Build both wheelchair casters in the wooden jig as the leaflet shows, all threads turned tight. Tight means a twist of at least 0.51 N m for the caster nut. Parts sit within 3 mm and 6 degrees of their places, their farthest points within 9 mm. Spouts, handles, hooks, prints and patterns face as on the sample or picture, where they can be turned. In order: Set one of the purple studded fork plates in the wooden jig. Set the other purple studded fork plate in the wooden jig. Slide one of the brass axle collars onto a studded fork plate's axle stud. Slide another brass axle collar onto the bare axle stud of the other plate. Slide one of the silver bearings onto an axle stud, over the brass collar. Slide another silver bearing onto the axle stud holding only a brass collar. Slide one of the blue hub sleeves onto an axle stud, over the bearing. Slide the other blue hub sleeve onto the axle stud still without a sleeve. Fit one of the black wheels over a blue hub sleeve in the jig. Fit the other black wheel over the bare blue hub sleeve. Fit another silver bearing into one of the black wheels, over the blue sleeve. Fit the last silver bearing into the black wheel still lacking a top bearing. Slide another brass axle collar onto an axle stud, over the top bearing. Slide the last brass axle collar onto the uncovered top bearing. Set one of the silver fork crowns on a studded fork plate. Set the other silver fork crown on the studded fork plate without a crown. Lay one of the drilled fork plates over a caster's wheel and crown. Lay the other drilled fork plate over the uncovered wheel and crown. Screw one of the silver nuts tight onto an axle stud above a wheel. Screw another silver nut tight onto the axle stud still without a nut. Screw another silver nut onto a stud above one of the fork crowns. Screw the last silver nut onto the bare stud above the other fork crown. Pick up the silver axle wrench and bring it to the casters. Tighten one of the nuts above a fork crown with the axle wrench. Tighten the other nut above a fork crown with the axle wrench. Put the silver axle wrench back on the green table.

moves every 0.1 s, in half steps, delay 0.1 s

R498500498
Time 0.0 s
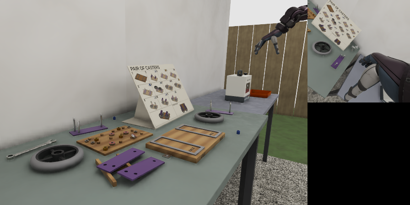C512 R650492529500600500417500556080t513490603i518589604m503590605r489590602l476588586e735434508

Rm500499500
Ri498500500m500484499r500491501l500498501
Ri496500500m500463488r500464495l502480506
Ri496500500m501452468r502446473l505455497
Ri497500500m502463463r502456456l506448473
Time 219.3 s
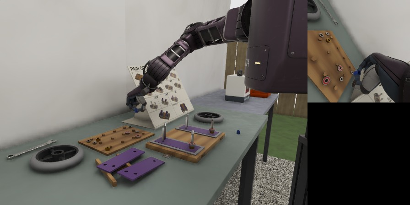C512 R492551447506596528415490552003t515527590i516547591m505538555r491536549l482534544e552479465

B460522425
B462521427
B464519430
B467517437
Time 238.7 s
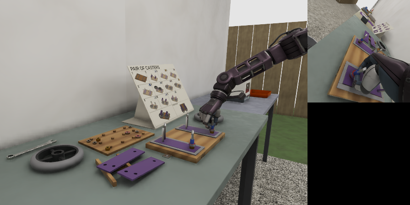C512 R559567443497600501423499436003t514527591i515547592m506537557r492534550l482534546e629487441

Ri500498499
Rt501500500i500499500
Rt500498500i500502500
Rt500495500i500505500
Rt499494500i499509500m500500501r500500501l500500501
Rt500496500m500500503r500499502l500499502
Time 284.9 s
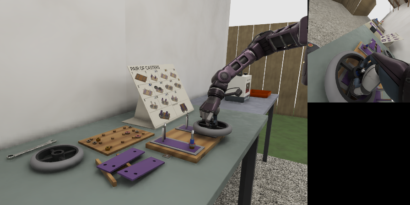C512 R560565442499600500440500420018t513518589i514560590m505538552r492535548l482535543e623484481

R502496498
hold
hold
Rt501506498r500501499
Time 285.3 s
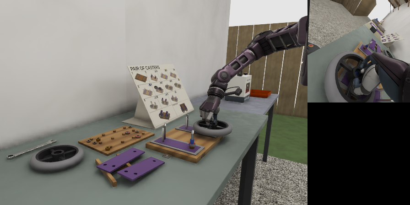C512 R560564442500600500440500420017t513519590i514560591m505538552r492535548l482535543e624484481

Rt501503499i501496499
Rt500499500i500501500r500499500
Rt500497500i500502500r500499501
Rt499494501i499504500
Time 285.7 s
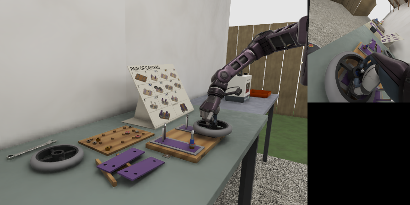C512 R560564442500600500440500420018t513518590i514561591m505538552r492535547l482535543e624484481

Rt498493501i499505500m500500502r500500502l500499502
R500498498t498493501i499505500m500499507r500499503l500498504
Rt501496500i500504500m500499506l500499503
Rt502500500i500502500m500499509r500499505
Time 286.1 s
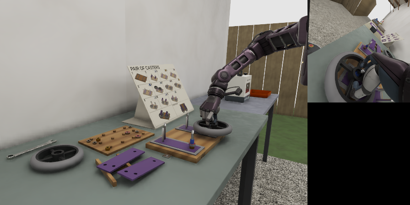C512 R560564442500600500440500420028t511511591i513566591m505537556r492534550l482533546e624484481

Rm500500508l500500501
R500498496i500499500m500500505l500500501
R500494496m500501500r500500502l500500501
R500490498m500500498l500500501
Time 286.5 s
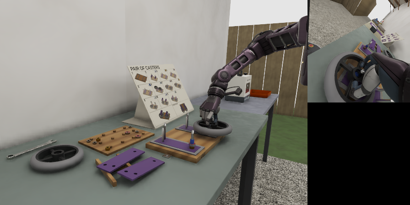C512 R560564442500600500440500420027t513512591i513567591m505537564r492534554l482533547e624484481

R500488498l501500503
R500488498
R500492498
R500496498
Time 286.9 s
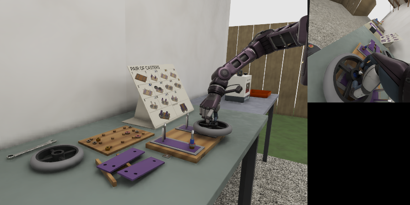C512 R560561442500600500440500420027t513512591i513566591m505537562r492534555l482533550e625483481

hold
hold
R500494498t500499500i500502500
R500486498
R500474500
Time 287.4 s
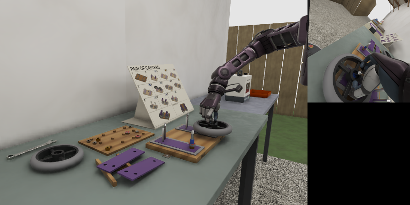C512 R560560442500600500440500420028t513512591i513567591m505537562r492534555l482533550e625482481

R503462506
R508454521500502500500
R512454539
R518464563500504500500e544484500
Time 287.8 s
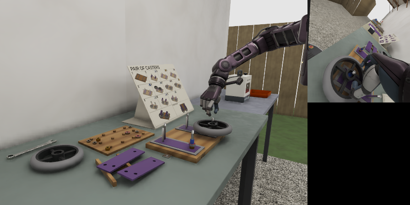C512 R561553445500600500439500421029t513511591i513568591m505537562r492534555l482533550e629479481

R521476580500506500500
R522490590502506500500
R524504588502506500500
R521512576500506500500
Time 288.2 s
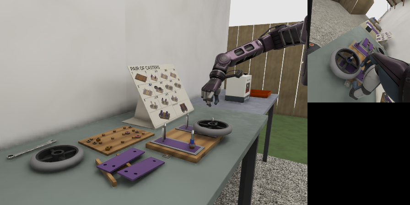C512 R565549462499600500436500423029t513511591i513568591m505537562r492534555l482533550e638478481

R516514561
R507508534
hold
R500500498
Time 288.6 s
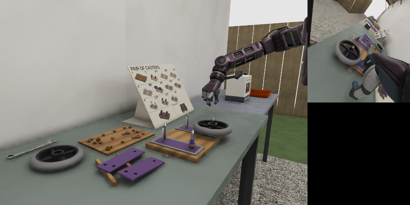C512 R568551473499600500435499424029t513511591i513568591m505537562r492534555l482533550e641480480

hold
hold
B501501502
B504504510
B509509522
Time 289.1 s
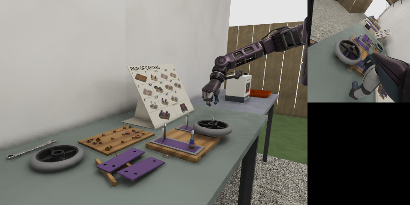C512 R568551473499600500435499424029t513511591i513568591m505537562r492534555l482533550e640480480

B513515533
B517520543
B520524553
B523527560
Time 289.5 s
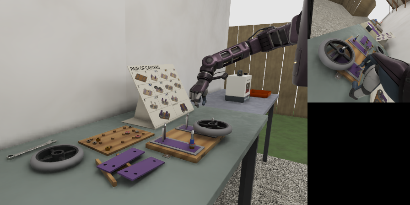C512 R550551465499600500442499418029t513511591i513568591m505537562r492534555l482533550e621480480

B525530566
B527533572
B529535576
B529535577
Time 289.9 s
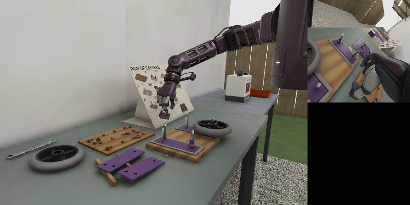C512 R509551441499600500463499407029t513511591i513568591m505537562r492534555l482533550e569480469

B529535577
B527534574
B527533571
B525530566
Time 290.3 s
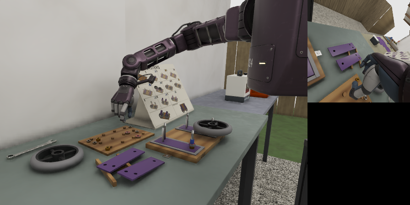C512 R478551411500600500482499402029t513511591i513568591m505537562r492534555l482533550e537480454

B523527560
B519523551
B516519542
B512513531
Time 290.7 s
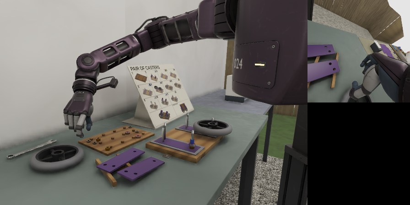C512 R455551376500600500502500400029t513511591i513568591m505537562r492534555l482533550e502480428

B508509521
B504504509
hold
hold
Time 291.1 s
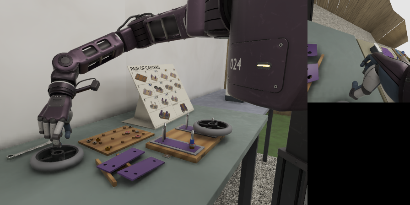C512 R450551366500600500508500400029t513511591i513568591m505537562r492534555l482533550e496480423

hold
hold
R493504509
R482510526500502500500
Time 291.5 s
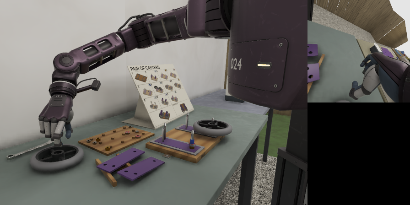C512 R450551367499600499508499400029t513511591i513568591m505537562r492534555l482533550e496480423

R468518549500504500500
R454526566500506500500
R447532579502506500500
R445532581502506500500
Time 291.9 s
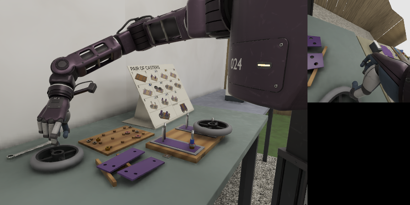C512 R444555376500600499505499400029t513511591i513568591m505537562r492534555l482533550e495483422

R450528573502506500500
R461522556e471518468
R479512532502504502500
R493502509502502502500
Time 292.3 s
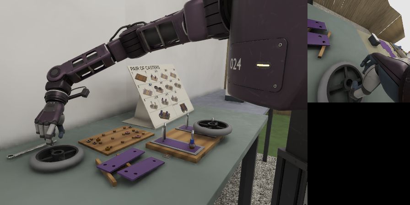C512 R433561392500600500501500400029t513511591i513568591m505537562r492534555l482533550e488488416

hold
R502498498
hold
R502500498
R502504498
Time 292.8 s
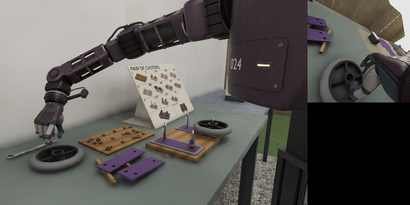C512 R432561393500600500501500400029t513511591i513568591m505537562r492534555l482533550e488488416

R502512500
R502522500
R504530500
R502534500
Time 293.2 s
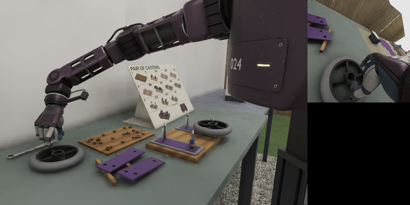C512 R432564393500600500501500400029t513511591i513568591m505537562r492534555l482533550e488490415

R502536500
R502534498
R504526498
R502516498
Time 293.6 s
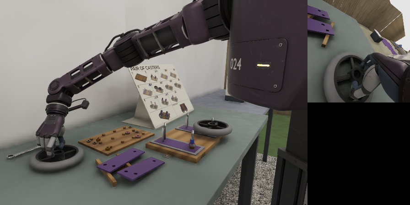C512 R433571393500600500501500400029t513511591i513568591m505537562r492534555l482533550e486495412

R502508500
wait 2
R502498498
hold
R502496498
hold
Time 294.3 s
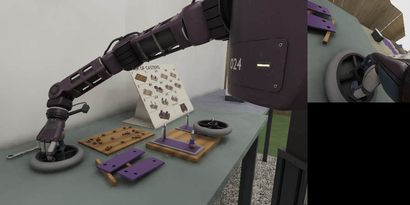C512 R433574393500600500501500400029t513511591i513568591m505537562r492534555l482533550e486497411

hold
hold
Rt500505500i500495500
hold
Ri500495500
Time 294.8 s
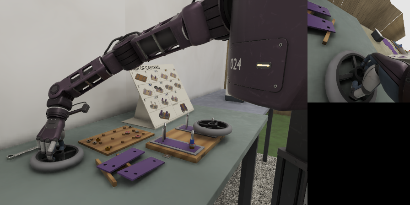C512 R433574393500600500501500400026t513513591i513566591m505537562r492534555l482533550e486496411

Rt501503500i501495500
Rt500497500i501495500
Ri501495500
Rt500500499i500499499
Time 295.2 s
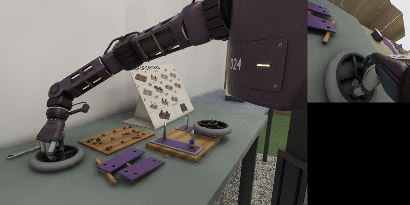C512 R433573393500600500501500400022t513513591i514560592m505537562r492534555l482533550e486496411

Rt500505499i500497499m500500498r500501498l500500498
Rt500504499i500498499m500500497r500500497
Rt500505499i500496499
Ri501495499m500500497r500500498l500500498
Rm500500497r500500498
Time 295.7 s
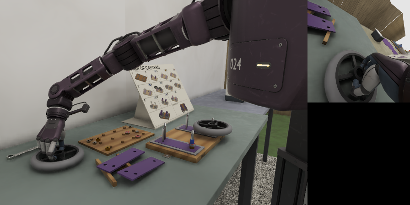C512 R433574393500600500501500400019t513517590i514559591m505537559r492534552l482533548e486496411

Rr500500498l500500498
Rm500500497r500500498l500500498
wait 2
R502496498m500501498r499501499l500501499
R502492498
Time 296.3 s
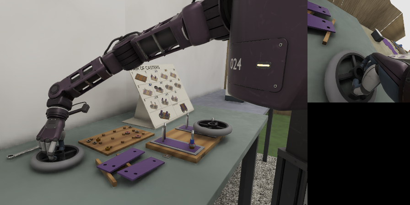C512 R433573393500600500501500400018t513517591i514559591m505537555r492534550l482533545e486496411

R502484498
R504472498t500503499i500494498r500501499l500501499
R507456493t500504498i501493497
R511438489t500505498i501492497m500500499r500501498l500500499
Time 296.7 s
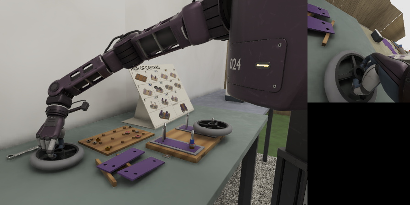C512 R433571393500600500501500400019t513517591i514560592m505538554r491535549l482534544e487494413

R516420482500498500500t500506498i501491497l500500499
R520408476498496500500t501507497i502490496r500501499
R524402472498494500500t501508497i502489496
R527406467500494498500
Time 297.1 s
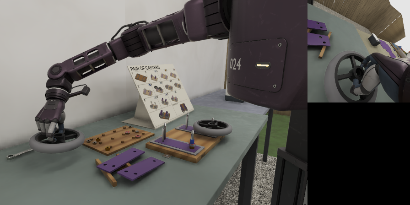C512 R435556390500600500502500400018t514517591i514559592m505538553r492536547l481535543e492486420

R536422459500492498500t500508497
R545444446500490500500
R556468433500488500500
R563488424500486500500
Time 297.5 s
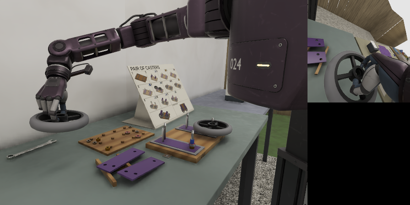C512 R443540380499600500509500400018t514517591i514559592m505538553r492536547l481535543e499479425

R565502420500486500500e502492504
R565510420498486498500
R558514431498488498500
R546516448500490500500
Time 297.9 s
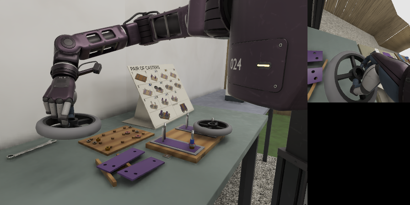C512 R455540366500600500517500402018t514517591i514559592m505538553r492536547l481535543e499478426

R527510469500494500500
hold
hold
hold
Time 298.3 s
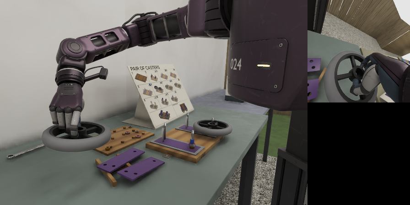C512 R461543359500600500522500402018t514517591i514559592m505538553r492536547l481535543e498479425

hold
hold
B498498498
R502498498 B493491494
